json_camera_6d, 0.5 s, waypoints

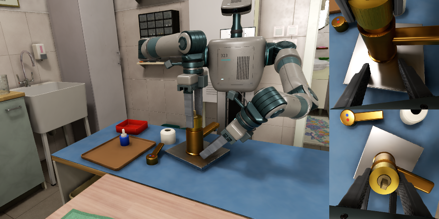R 102 40 764, 7 95 29, 56 -28 78, 53. L 150 140 765, -52 61 59, 56 -28 78, 57. Base. Camera 400, -6 -95 -30
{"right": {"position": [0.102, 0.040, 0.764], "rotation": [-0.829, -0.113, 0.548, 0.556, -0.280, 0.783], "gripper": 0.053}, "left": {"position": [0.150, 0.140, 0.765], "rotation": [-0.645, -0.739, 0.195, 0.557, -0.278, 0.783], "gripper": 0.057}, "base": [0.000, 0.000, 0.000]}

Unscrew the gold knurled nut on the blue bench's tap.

{"right": {"position": [0.101, 0.041, 0.763], "rotation": [-0.786, 0.232, -0.573, -0.614, -0.197, 0.764], "gripper": 0.043}, "left": {"position": [0.150, 0.155, 0.770], "rotation": [-0.651, -0.729, 0.214, 0.568, -0.281, 0.774], "gripper": 0.058}, "base": [0.001, 0.000, 0.000]}
